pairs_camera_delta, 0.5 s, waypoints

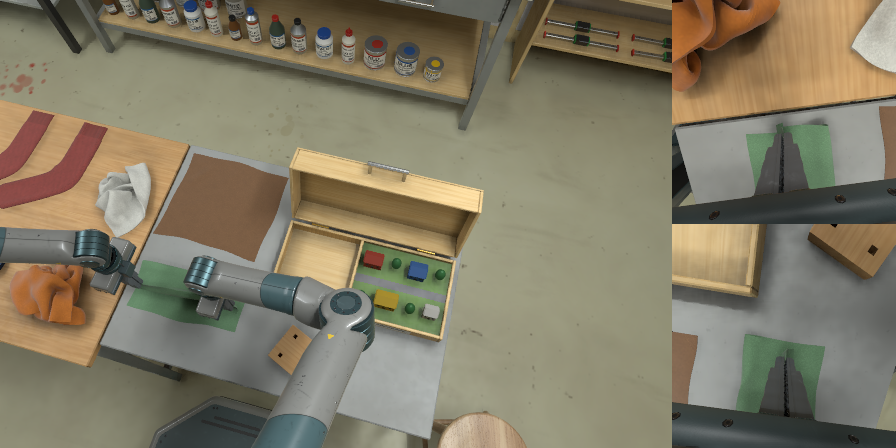R -285 215 1257, 0 40 92, -25 89 -39, 2. L -539 158 1279, 0 40 91, 25 -89 39, 2. Base. Camera 1265, 0 -40 -92

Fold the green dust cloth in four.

R: position x=+1 y=+2 z=+8 rotation rx=-0.1 ry=+0.2 rz=+0.0 grip=+3 | L: position x=+0 y=+3 z=+8 rotation rx=+0.2 ry=+0.2 rz=+0.5 | base forward=+1 left=-1 turn_left=+0.0
